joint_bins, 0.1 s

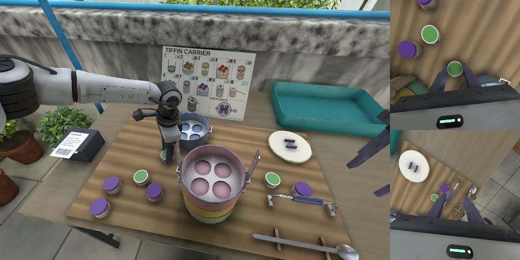R joints 115 76 -102 121 -78 98 -65, 363 -341 224, 1 0 -100, -94 -34 -1, 55. L joints 92 23 -114 81 -85 75 -5, 497 155 36, -6 12 -99, 88 48 0, 46. Torso joints 357. Base. Camera 150 9 546, 69 8 -72, 11 -99 0

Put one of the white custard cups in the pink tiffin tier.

128 128 128 128 128 128 128 109 132 130 130 131 130 132 128 84 128 128 128 128
